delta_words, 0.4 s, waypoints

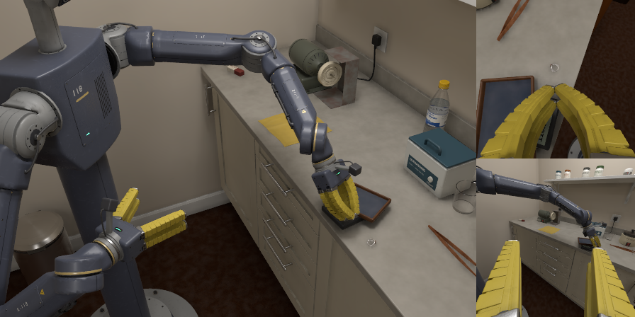R -213 722 793, 54 7 84, 84 3 -54, 110. L 255 922 937, 39 81 -44, -66 -8 -75, 0. Camera 1854, -3 60 80, 100 5 0

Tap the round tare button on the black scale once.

R right 0 L down 6 away 1 tipaway 0 open 1
